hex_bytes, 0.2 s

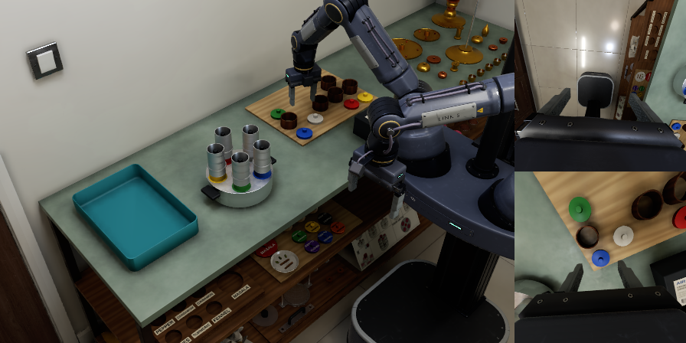R 136 1072 1592, 0 100 -1, 94 0 34, 65. L 247 882 907, 0 100 0, -66 0 75, 110. Base. Camera 2011, -1 66 75, 100 2 0

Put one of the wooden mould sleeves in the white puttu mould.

9739B58D380C80F89E620800800800800800800000800800800
